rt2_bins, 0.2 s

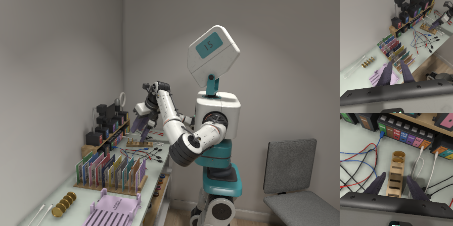R 531 -388 61, 42 8 -91, 20 -98 0, 76. L 408 213 370, 47 -33 -82, -57 -82 0, 30. Base. Camera 128 1218 767, 12 -95 -29, -99 -14 5

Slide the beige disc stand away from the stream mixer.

0 133 129 114 128 129 130 104 128 128 128 128 128 128 195 128 128 128
